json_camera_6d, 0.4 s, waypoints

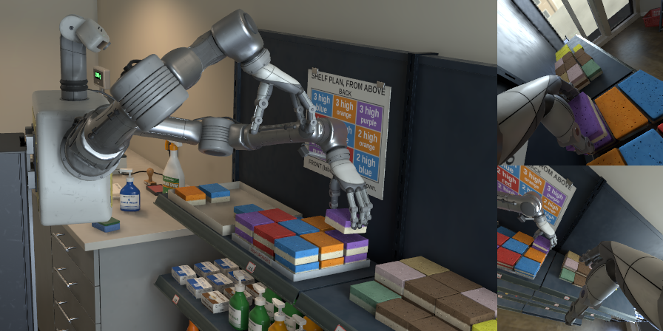R 67 -84 1611, -3 97 25, 95 -5 30, 104, tips 9 -10 133, 25 112 135, 7 113 135, -11 113 131. L 250 136 1938, -3 97 25, -48 -23 84, 93, tips 10 4 134, 25 -105 135, 7 -105 135, -11 -105 131. Base. Camera 733, 3 -97 -25
{"right": {"position": [0.067, -0.084, 1.611], "rotation": [-0.302, -0.246, 0.921, 0.953, -0.048, 0.299], "gripper": 0.104, "thumb": [0.009, -0.010, 0.133], "index": [0.025, 0.112, 0.135], "middle": [0.007, 0.113, 0.135], "ring": [-0.011, 0.113, 0.131]}, "left": {"position": [0.250, 0.136, 1.938], "rotation": [-0.875, 0.099, -0.473, -0.483, -0.234, 0.844], "gripper": 0.093, "thumb": [0.010, 0.004, 0.134], "index": [0.025, -0.105, 0.135], "middle": [0.007, -0.105, 0.135], "ring": [-0.011, -0.105, 0.131]}, "base": [0.000, 0.000, 0.000]}

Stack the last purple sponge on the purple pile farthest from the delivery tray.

{"right": {"position": [0.067, -0.084, 1.612], "rotation": [-0.302, -0.244, 0.922, 0.953, -0.049, 0.299], "gripper": 0.104, "thumb": [0.009, -0.010, 0.133], "index": [0.025, 0.112, 0.135], "middle": [0.007, 0.113, 0.135], "ring": [-0.011, 0.113, 0.131]}, "left": {"position": [0.249, 0.136, 1.939], "rotation": [-0.875, 0.099, -0.474, -0.483, -0.233, 0.844], "gripper": 0.092, "thumb": [0.009, 0.003, 0.134], "index": [0.025, -0.105, 0.135], "middle": [0.007, -0.104, 0.135], "ring": [-0.011, -0.106, 0.131]}, "base": [0.000, 0.000, 0.000]}
